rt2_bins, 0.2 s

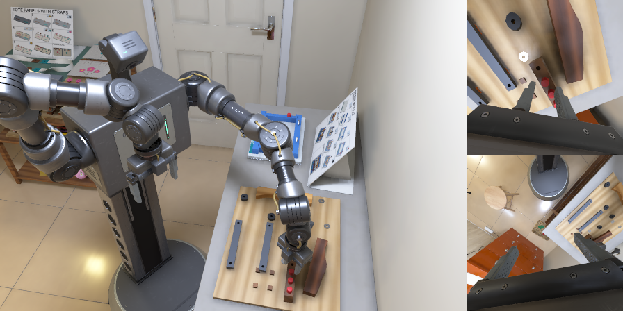R 364 -131 494, 0 0 -100, 0 100 0, 110. L 645 148 105, 0 0 -100, 99 -11 0, 38. Base. Camera 1043 -508 1282, -53 52 -67, 71 70 -1

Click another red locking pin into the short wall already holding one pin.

0 128 128 128 128 128 128 0 128 128 117 128 128 128 180 128 128 128
